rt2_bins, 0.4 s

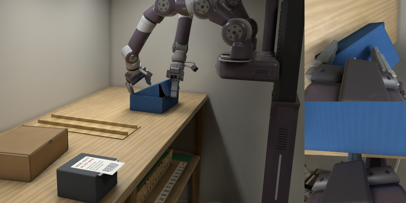R 345 38 79, 2 30 -95, -1 -95 -30, 0. L 519 18 92, -2 -60 -80, -55 -66 51, 94. Base. Camera -66 1654 447, 30 -93 -23, -95 -31 2

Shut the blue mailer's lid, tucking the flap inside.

0 141 123 137 134 107 128 255 128 127 129 123 127 127 0 128 128 128
